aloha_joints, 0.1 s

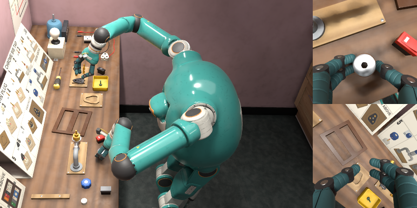R joints 77 73 -46 116 -104 87 -82, 514 -241 240, 43 4 -90, 70 -64 30, 17, tips 0 -17 145, 12 17 147, -12 16 146. L joints 81 51 -87 127 -137 70 -10, 407 71 25, 39 -17 -90, -40 -91 0, 34, tips 0 26 145, 12 -25 146, -12 -25 146. Torso joints 467. Base. Camera 362 1263 1381, -11 -74 -66, -99 8 8
[1.411, 0.889, -1.527, 2.216, -2.389, 1.226, -0.181, 0.27, 0.000, 0.026, 0.145, 0.012, -0.025, 0.146, -0.012, -0.025, 0.146, 1.350, 1.281, -0.795, 2.021, -1.811, 1.522, -1.425, 0.13, 0.000, -0.017, 0.145, 0.012, 0.017, 0.147, -0.012, 0.016, 0.146, 0.467, 0.000, 0.000, 0.000]

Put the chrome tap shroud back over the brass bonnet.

[1.432, 0.902, -1.510, 2.236, -2.357, 1.240, -0.183, 0.15, 0.000, 0.014, 0.141, 0.012, -0.015, 0.144, -0.012, -0.015, 0.144, 1.349, 1.281, -0.795, 2.021, -1.811, 1.522, -1.425, 0.13, 0.000, -0.018, 0.145, 0.012, 0.017, 0.147, -0.012, 0.016, 0.146, 0.467, 0.000, 0.000, 0.000]
